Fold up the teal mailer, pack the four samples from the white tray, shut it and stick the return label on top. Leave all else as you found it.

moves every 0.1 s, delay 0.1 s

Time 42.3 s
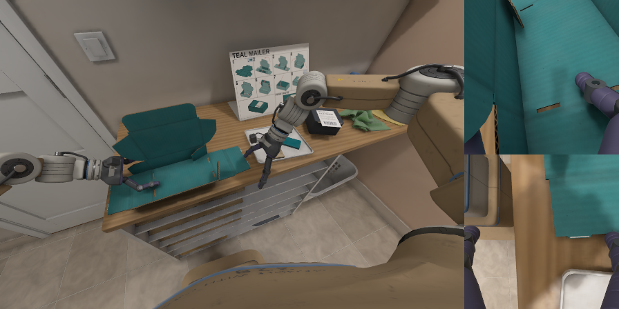C549 R521611330454586479475510596126t500426646i500576645e597534315 L434609327578554533518531407071t500544646i500457647e375556249

R499501498492499518500i500494503
R498501498492499518500i500493503
R498501498493499517500
R497499498493499516500i500492504
R496494497494498513500i500491504
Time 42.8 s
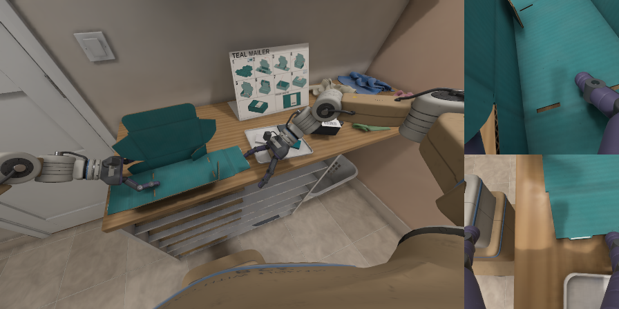C549 R522611330430566472474513596126t500426646i500577645e606543310 L434609327578554533518531407071t500544646i500457647e375556249

R496489497495498510500i500491504 Lt500497500i500515498
R495487496497498509500i500490504
R495489496498498506500i500490504
hold
R496497497499497502500i500489503
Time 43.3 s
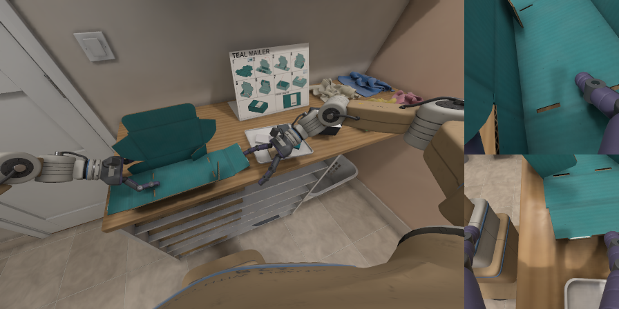C549 R521606330422555470473514595126t500426646i500576646e609545307 L434609327578554533518531407071t500544646i500457646e375556249

Ri500489503
Li500516499
R496499496500497500500t500505500i500488502
R493498496504496501500t500513500i500485501
R490498497507495502500t500512500
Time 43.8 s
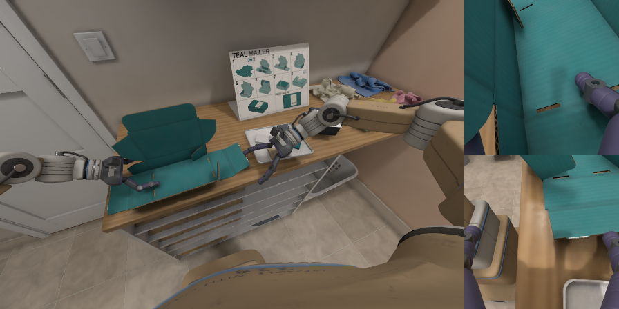C549 R520606331422555472472510596122t500435646i500573644e609545307 L434609326578554533518531407071t500544646i500457646e375556249

R489498497509494503500t500510500i500484502
R488498497509494503500t500506500i500482503
R486499495506494502500t500504500i500481503
R484501493504495502500t500504500i500481503
R482503492502495502500t500504500i500481503
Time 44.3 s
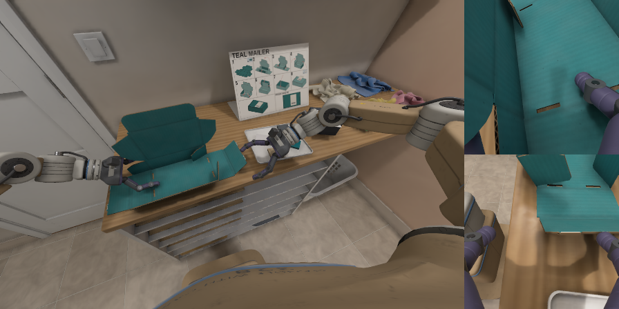C549 R516604332420555477470495595105t500444646i500566644e609545307 L434609327578554533518531407071t500544646i500457646e375556249

R482505491501495501500t500504500 Lt500497501
R482507490500495501500t500505500i500487503
R484509488499496500500t500505500i500488503 Li500517500
R487500493501498502500t500502500i500497501
R489499492502500502500t500502501i500484501
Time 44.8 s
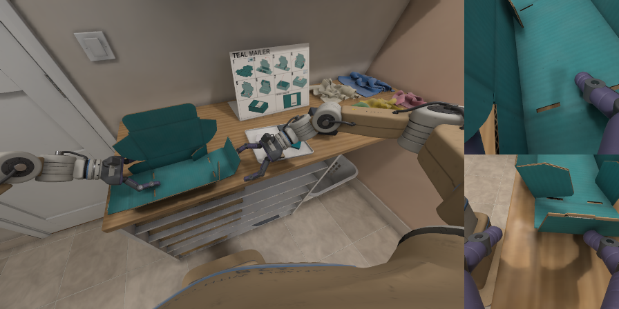C549 R510606329418553477467490594087t500450646i500553646e608548308 L435609327578554532517531407070t500544646i500457647e375556249

R489499492502501502500t500516500i500463496
R488498492503501503500t500532495i500443485
R488498492503501503500t500533492i500452484 Li500516498
R487498492503502503500t500485500i500528503 Lt500496500
R486497493503505503500i500552510e500504499
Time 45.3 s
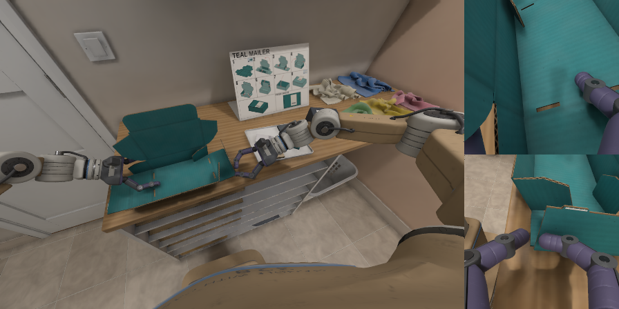C549 R504605326415550482471484594011t500477643i500505636e608551307 L435609326578554532517531407070t500544646i500457647e375556249

R484496494503508504500i500562507
R482495494503510504500i500543496 Li500517498
R481494494503511504500i500526495
R482493497503511503500i500511497
R482493500503510503500i500499500 Li500517497
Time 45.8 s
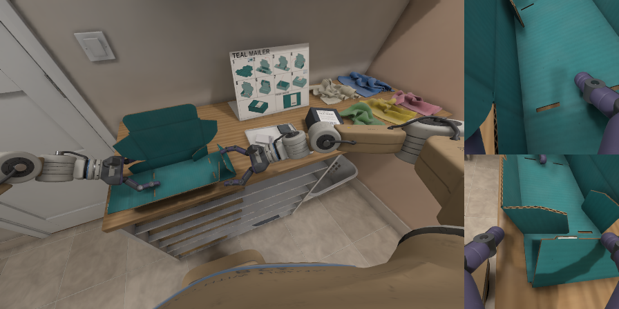C549 R495603324411546500488477597106t500452646i500574642e608555305 L435609327578554532517532407070t500543646i500457647e375556249

R484494504504506503500i500483504
R486494506505501502500i500477504
R489494506506496501500i500480503 Lt500497500
R490493505507492501500
R491494503507488499500i500495501
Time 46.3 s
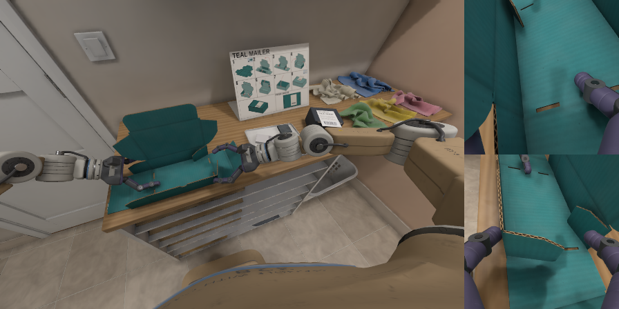C549 R488600327410543503488468594084t500450646i500551646e603556308 L435609327578554532517531407070t500543646i500457646e375556249

R491496501506485497500t500502500
R492498500503483494500
R492500499500483491500t500503500i500499500
R493501500498485488500t500504500
R493503500497487486500
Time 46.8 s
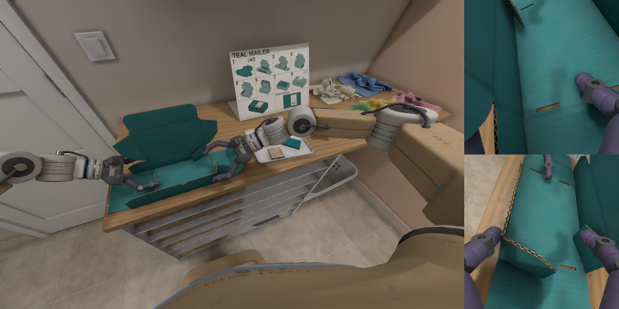C549 R484600327417553480459468585081t500451646i500548647e591549315 L435609327578554532517531407070t500543646i500457646e375556249

R494504500496489484500t500504500e458474515
R495504500495492484500
R498502500497495489500 Lt500497501i500518498
R500501500
hold
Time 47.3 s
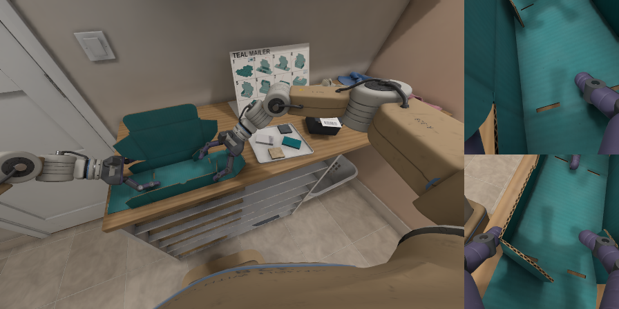C549 R483602327432566466443483581079t500453646i500548647e577540320 L435609327578554532517531407070t500543646i500457646e376556249

Rt500502500
Lt500499501i500516499
L500508499t500500501i500515499
hold
Rt500501500
L498507498t500501500i500514499
L486501495i500513499
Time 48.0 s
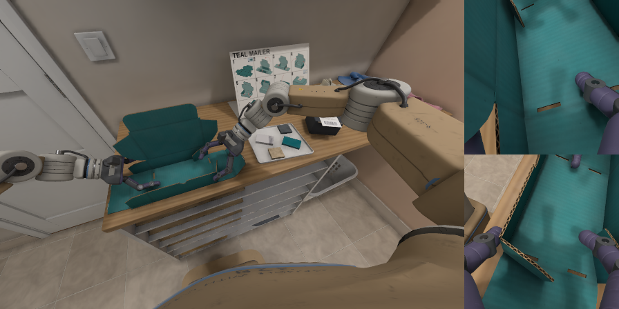C549 R483602327433566467444483581079t500453646i500548647e577540320 L435608327578554532517531406070t500544647i500458647e376556249

L470495491
Rt500500501 L456492486i500510499
Rt500499500 L452489482i500499500
Rt500498500 L457485474498500500500i500489501
L466478469494500499500i500488501
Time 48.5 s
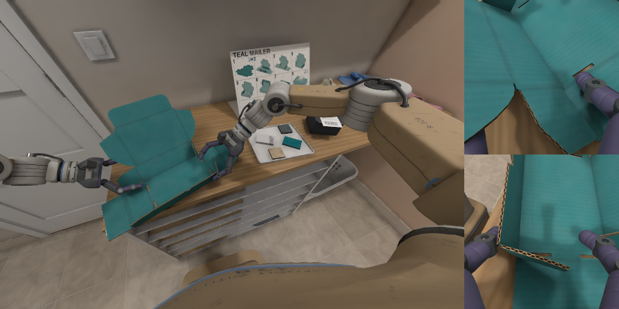C549 R483602326433566467443483581079t500453646i500548647e577540320 L417606321577555533517533407062t500545647i500467646e370550241

L487468471492500499500i500491500
L509460479492500499500i500495500e492480489
L531464492493500501500
L545473505494498502500
L552486514494497503500
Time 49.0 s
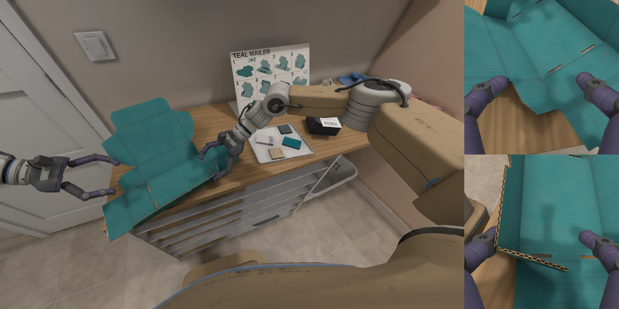C549 R483603327433566467443483581080t500451646i500548647e577541320 L418591311576559527518521404073t500545647i500455647e366543237

L555493518493496503500
L554497519493496503500
L555498519493496503500
L552499518494495503500
L548500516494495504500e528498536
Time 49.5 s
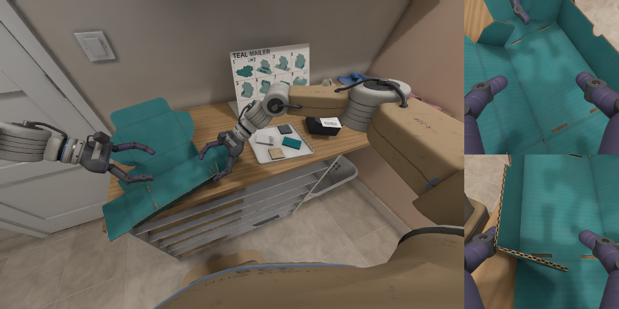C549 R483603326433566467443483581080t500451646i500548647e577541320 L445589321571566524524510403073t500545647i500455647e377545254

L547502516494495504500e531494536
L545503516494495504500
L541507515494495504500
L534511512495496503500
L521517507498497502500
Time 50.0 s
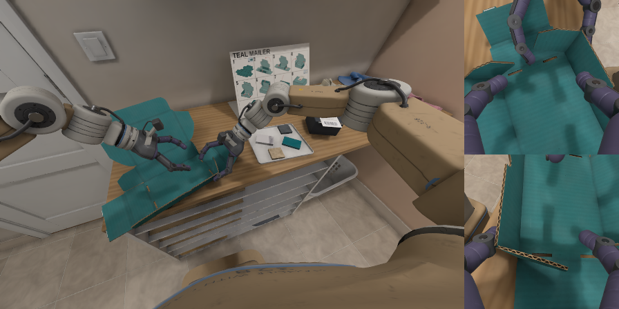C549 R483603326433566467443483581080t500451646i500548647e577540320 L468592329564573522531501405073t500545647i500455647e393543270

L510522502
L503522500
L501518499
L501511499
L500503498500500500500
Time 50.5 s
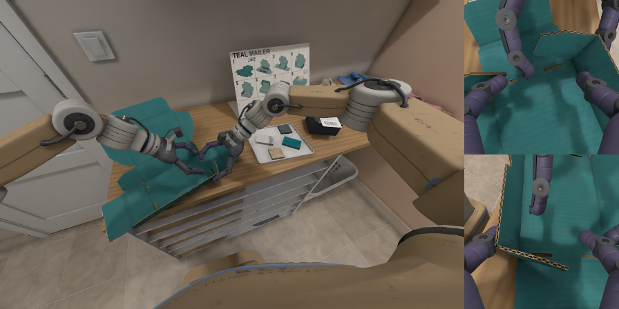C549 R483603326433566467443483581080t500451646i500548647e577540320 L472602331563574522533500406073t500545647i500455647e397548271

L500499498
hold
Rt500494500i500506500
R498497501502494504500t500492500i500507500
R496494504504488508500t500494500
R495493505506486510500
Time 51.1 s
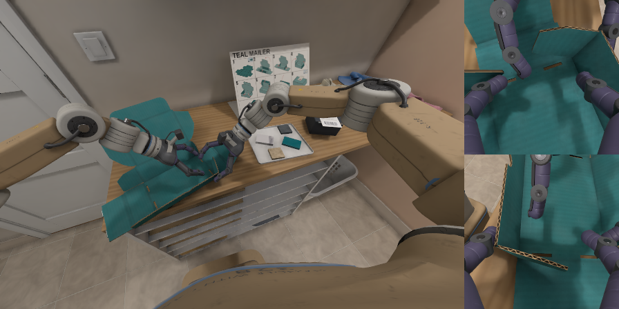C549 R482602327432564464440479577092t500445646i500553647e575540320 L472602331563574522533500406073t500545647i500455647e396549271

R495493504506487510500
R499494503504495511500i500501500
R503495503502503512500
R507496502500510512500
R509497502498514511500
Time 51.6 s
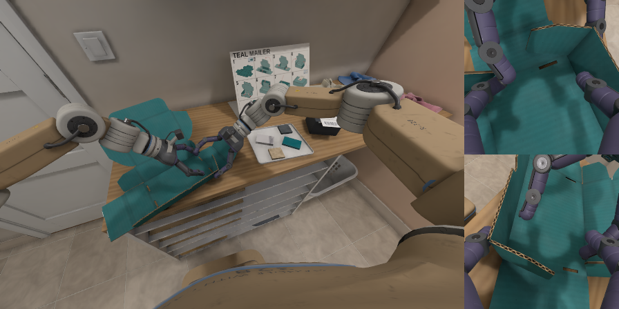C549 R481599329424553462439462569095t500444646i500555647e580545319 L472602331563574522533500406073t500545647i500455647e397549271

R509499502496516508500
R509501502494517506500
R507502502492516502500
R506503502490514498500
R503504502488510494500
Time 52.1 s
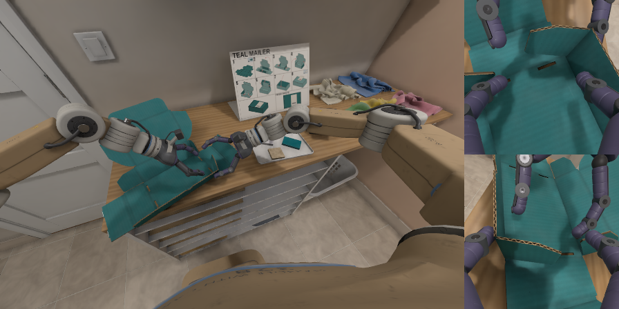C549 R485600332412543481464465586095t500444646i500555647e593554313 L472602331563574522533500406073t500545647i500455647e396549271

R501506501487507492500
R498505501487501491500
R496505501487497490500 L500499498500499500500
R496502500492496493500 L499502498500493500500
R498500498497497497500 L498505498500487500500
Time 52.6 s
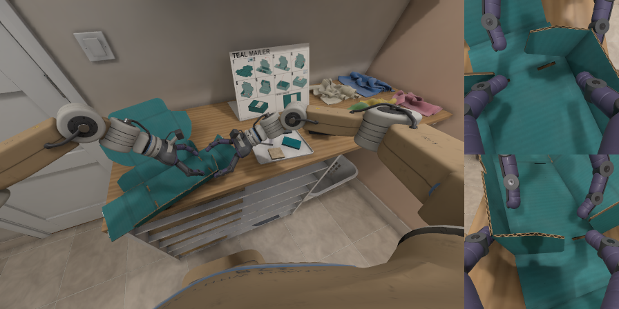C549 R485603333418550474465491593095t500444646i500555647e586551316 L472602331563575523535500406073t500545647i500455647e396550270

R499499498500497499500 L498506498500483500500
R499499498500497500500 L499507498501483500500
R499499499500497500500 L499509499501487500500
R499499499 L501511501500492500500
R498499499500498500500 L504510502
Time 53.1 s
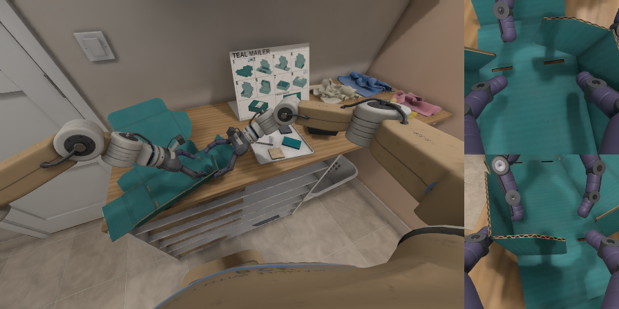C549 R485604333420551469460492592095t500444646i500555647e583550317 L471607331555574538557500418073t500545647i500455647e394556267

R499498498500497500500 L506507503
R502498499500493500500 L504503501
R504499500500490500500 L502500499
R505499501500487499500
R505499504500485499500
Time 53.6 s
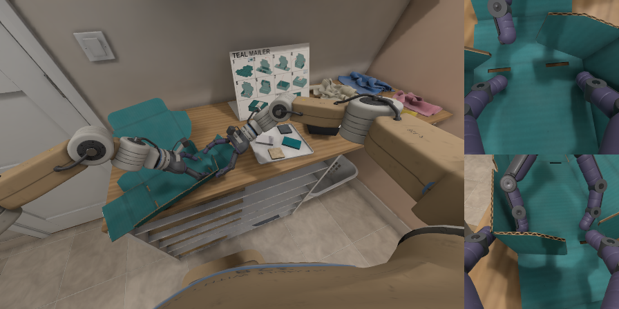C549 R486604333425551458448493585095t500444646i500555647e575547319 L473610332554575539558500419073t500545647i500455647e396557268

R504498506500484499500
R503498505501485499500
R502497502502491499500
hold
hold
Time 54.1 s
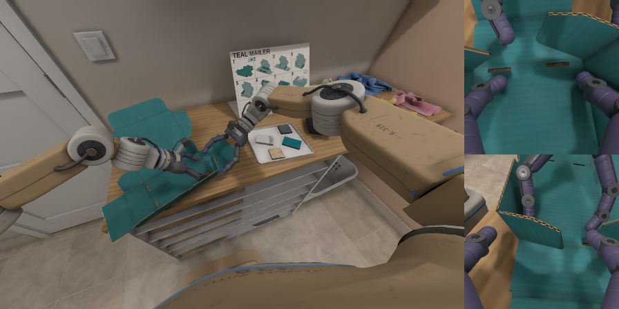C549 R488604335435552445432492573095t500444646i500555647e558542319 L473610332554575539558500419073t500545647i500455647e396557268

hold
hold
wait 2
R500498497
hold
R501498497
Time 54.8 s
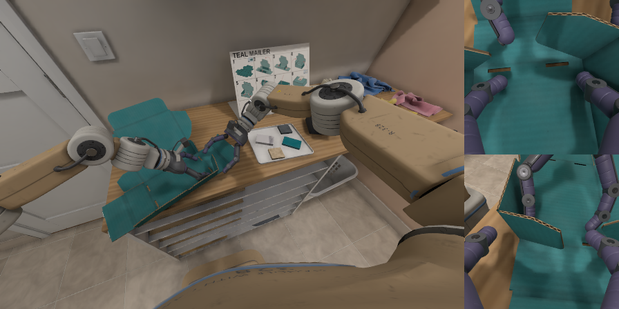C549 R487604335435552445432493573095t500444646i500555647e558542319 L473610332554575539558500419073t500545647i500455647e396557268

hold
hold
R498499502500499500500t500512500i500488500
R495499506500497501500
R492499508500497501500t500510500i500488500
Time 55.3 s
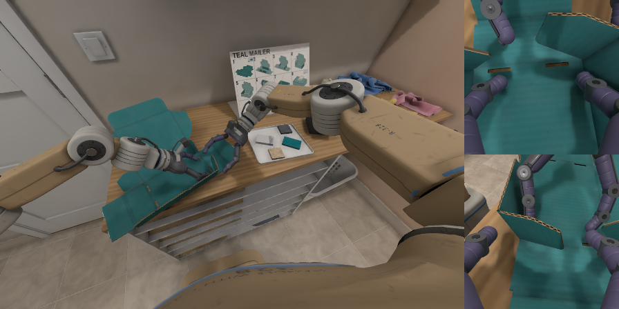C549 R487604336435552445432493573083t500450646i500550647e553543318 L473610332554575539558500419073t500545647i500455647e396557268

R492499506500497501500t500505500i500488500e471521488
R493498504500497501500t500503500i500489500e485522490
R496497501t500504500i500495500e496520494 Le499497501
R498498500500501501500t500509500i500496500e498516495
R499499499500502502500t500509499i500487498e495513494
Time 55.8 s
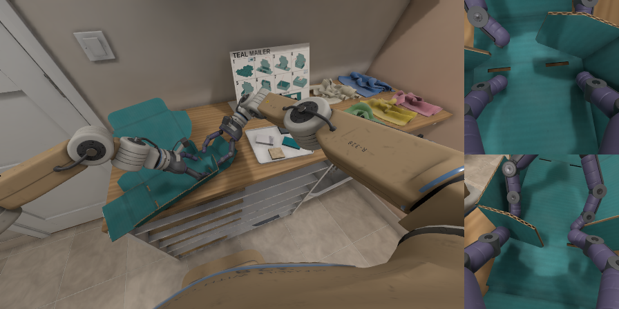C549 R483603340438552441428492569060t500459646i500536647e546551314 L473610332554575539558500419073t500545647i500455647e396556268

R499499499500503502500t500503500i500498500e496508496
R498498499500503502500t500509498i500487497e500503498
R498497498500503502500t500501501i500504501e508494504
R499498498501504502500e515486509
R499497498502505501500t500497501
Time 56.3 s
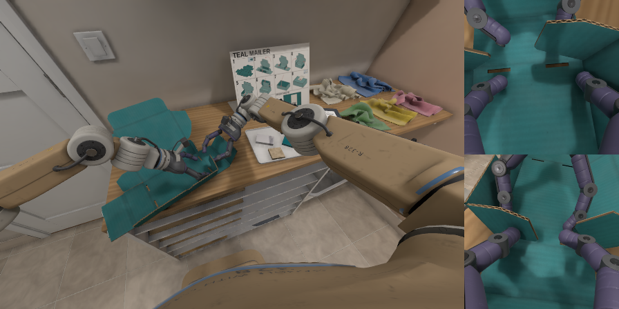C549 R482604341434550444432490572042t500469646i500528646e548550316 L473610332554575539558500419073t500545647i500455647e396556268

R499497498502505501500
R499497498502505501500
R499497499503505501500i500501500
R499496499507505504500
R500494499511505507500
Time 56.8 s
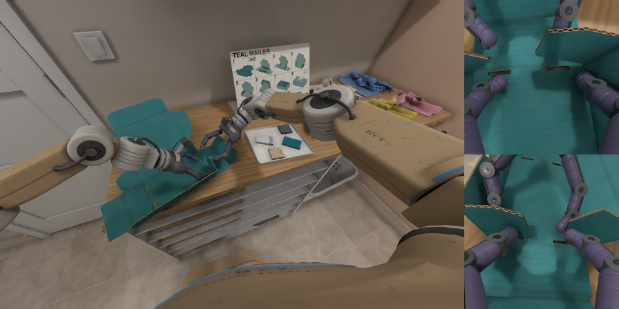C549 R480603342428550452439485577050t500467646i500532647e559544319 L473610332554575539558500419073t500545647i500455647e396556268

R502492498514505508500
R502492499514504508500
R500492500513499508500
R498493500510494507500
R497494500507488505500
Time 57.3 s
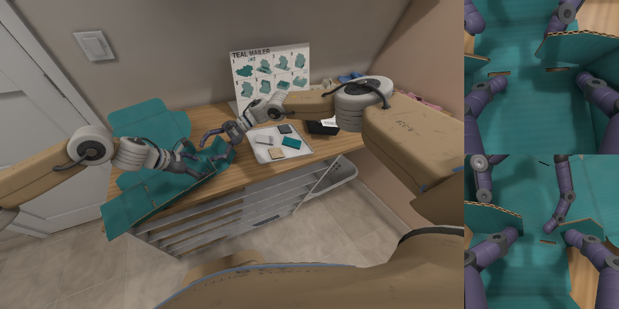C549 R480600343419549466444458572050t500467646i500533647e571540320 L473610332554575539558500419073t500545647i500455647e395556268

R497496501504485503500
R496496501503483502500
R495496500503484501500
R494496496502487501500
R493497492501492500500 L500498500501499500500
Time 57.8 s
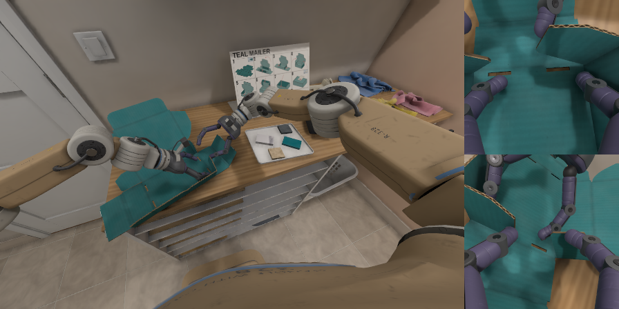C549 R478599344428548450430452553050t500467646i500533647e550547317 L473610332554575539558500419073t500545647i500455647e396556268

R496498492501497500500 L498498503500497500500
L497498506500496500500
R502497496500501500500 L499498508500496500500
L501497508500496500500
R502498496500501500500 L503495506e508504503
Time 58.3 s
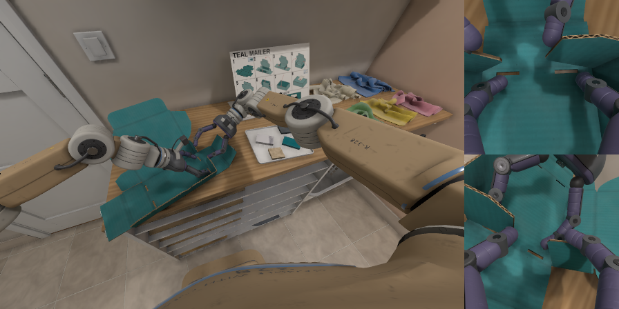C549 R476599343430549447428452550050t500467646i500533647e547548316 L472610335552575542563500422073t500545647i500455647e397556269

R502498496500502500500 L505494505e509505503
L506494503
R503498497500501500500 L505494503
R502501497 L503495501t500501499
R501504496 L502498500
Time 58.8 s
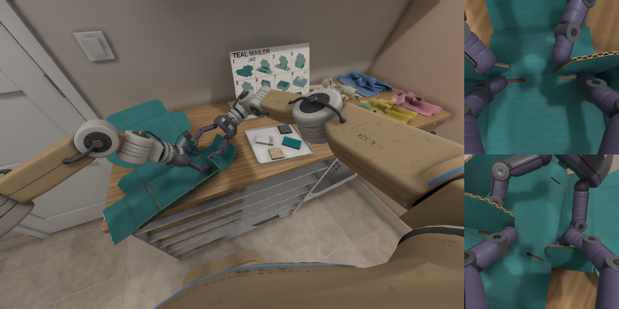C549 R477599343429549448429452552050t500467646i500533647e550546317 L474608338551575542564500423073t500545647i500455647e400557270

R500505496 L500500499
R501505497 L499501498
R501505496t500499500 L499501498
R501505496 L499501498
R501503496 L499501497
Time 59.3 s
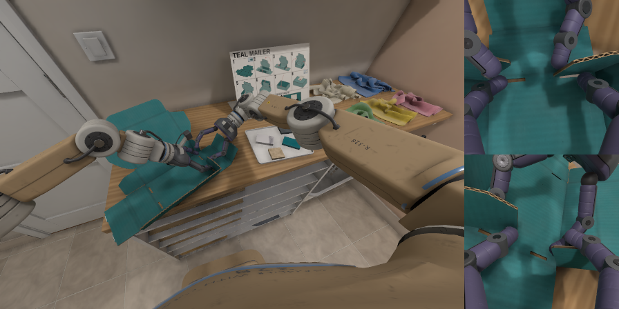C549 R477602343429548448429452551050t500466646i500533647e546551315 L474608338551575542564500423074t500546646i500455647e400557270

R502504496 L499501497
R502503496 L499501497
R502504495
R501503495e502504499 L498500498
R501503494i500497499e505501501
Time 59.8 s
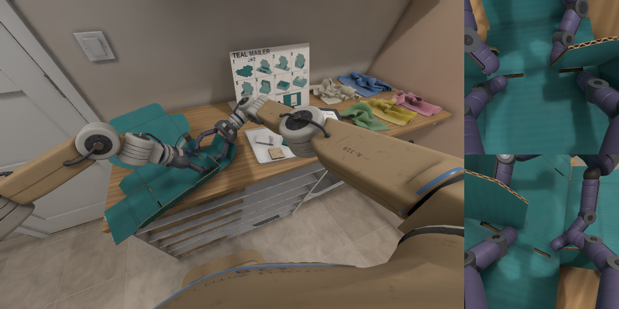C549 R477605343429548449429451551053t500466646i500535647e544554313 L474609337551575542564500423074t500546646i500455647e399558269

R501500495500501500500t500504499i500495499e504500502
Rt500507499i500491498e501500500
Rt500507499i500491499
R502498496500500500500t500497501i500503501
Re498502499
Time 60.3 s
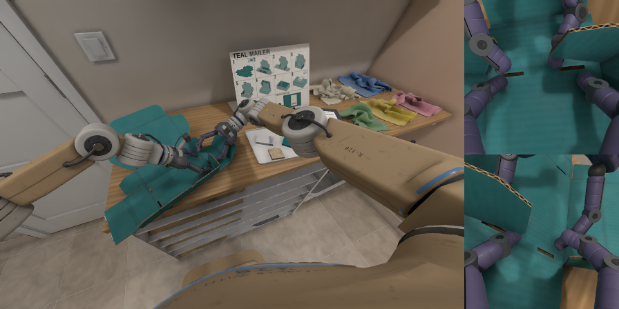C549 R477606343429549449430451552037t500472645i500526645e545555313 L473610337551575542564500423074t500546646i500455647e399558269

hold
hold
hold
hold
R502497495 L500499499501500500500
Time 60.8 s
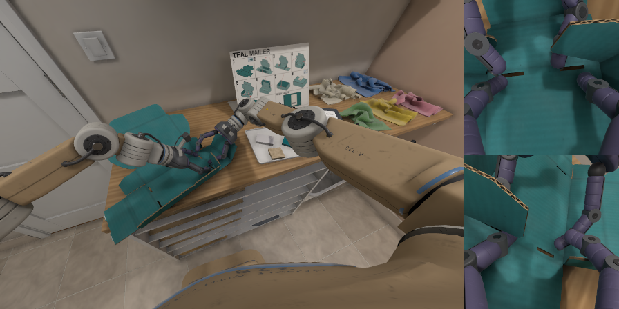C549 R477606343429548449430451552050t500467646i500533647e545554314 L473609337551575542564500423074t500546646i500455647e399558269

hold
hold
R502497496
hold
hold
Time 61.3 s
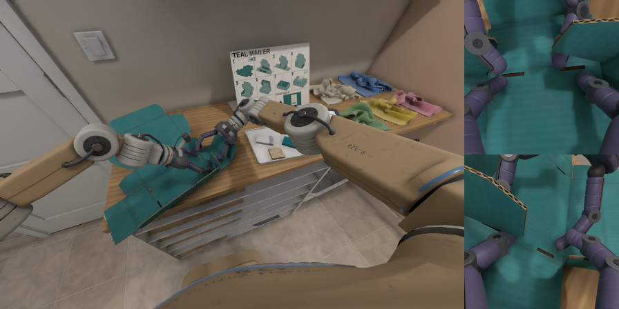C549 R477605343429548449430451552050t500466646i500533647e547553314 L473609337551574543564500423074t500546646i500455647e399558269

hold
R511494502t500490500i500510500e494506496 L490494491500498500500t500497501i500504500
R518488507 L479490483500497500500t500491500i500513499
R516479505e513485508 L470490475500497500500t500484499i500522497
R511469500500501499500i500504500 L465494470t500501500i500498500
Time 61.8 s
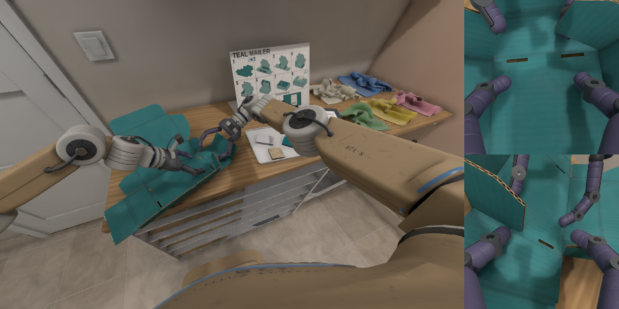C549 R482602346429548449430451552068t500457646i500541647e548551315 L466607332550574545566501425054t500537646i500467646e391558264

R507460496498503494500 L462496467
R503457493497505489500 L462497467
R496464490496506486500 L462497467
R491473488496507485500 L462497467
R487483485496507485500 L462498467
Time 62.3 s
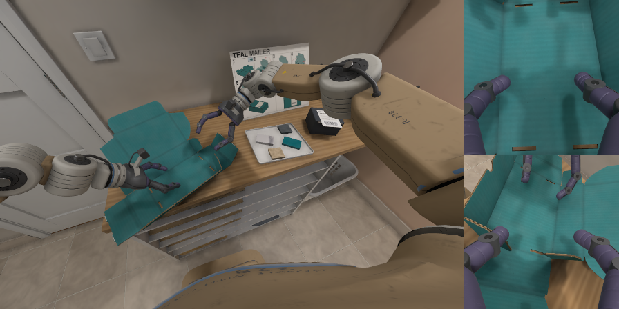C549 R481584343435560453428470562070t500457646i500543647e559528320 L444605314550574545567501426069t500543646i500458647e374557245

R484489484496507485500 L463499468i500499500e476488458
R482493482495507484500 L465500470
R482494482496507484500 L470502474
R482495482496508485500 L476507480
R484495483496507486500 L482511485
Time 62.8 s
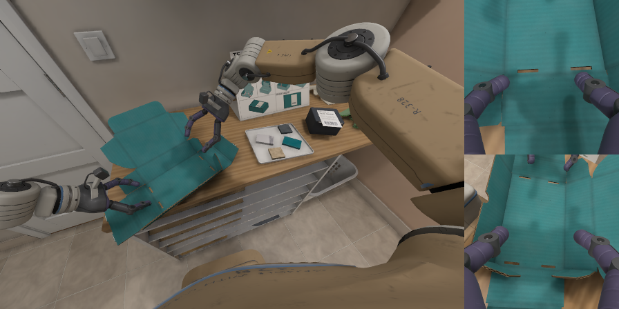C549 R472581336446571455431493572070t500457646i500543647e549519317 L429607302550574545567500425070t500543646i500457647e365552225

R490496489498504491500 L490509492
hold
R502499499500501500500
hold
hold
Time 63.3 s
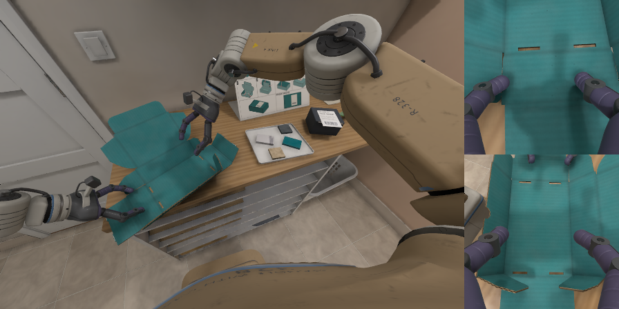C549 R469581333450574456434500575070t500457646i500543647e545518315 L426609300550574545567500425070t500543646i500457647e364552222

hold
hold
R502499499
R503499500
hold
hold
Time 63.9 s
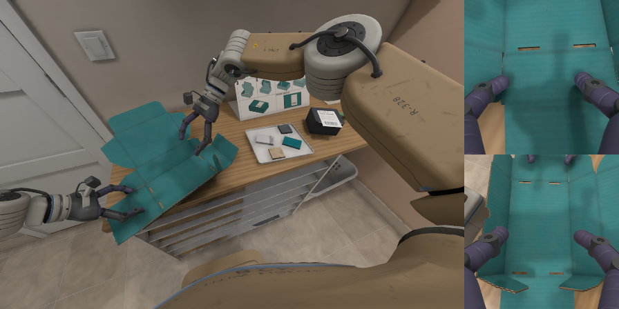C549 R469581334450574456434500575070t500457646i500543647e545518315 L426610300550574545567500425070t500543646i500457647e364552222

hold
R492512489500499500500 L505499499500499500500
R483526479 L508500500
R478533474 L509502500
R479532475 L509502500
